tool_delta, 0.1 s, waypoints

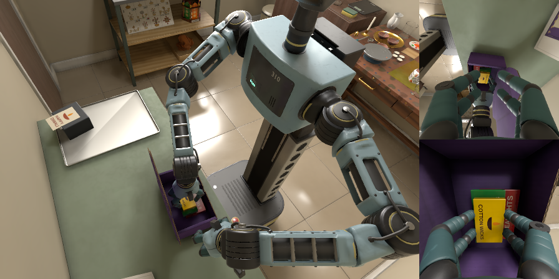R -26 872 371, 0 100 0, 92 0 40, 45, tips 19 -30 131, 19 31 131, -19 31 131, -19 -30 131. L 50 722 201, -23 91 36, -85 0 -53, 28, tips 19 22 131, 19 -22 131, -19 -22 131, -19 22 131. Base. Camera 1723, 5 81 59, 100 -7 0

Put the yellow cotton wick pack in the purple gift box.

R501500501500500500496t500500500i500499500m500499500r500501500 L499500500500501500501t500500500i500500500m500500500r500500500 B500501500
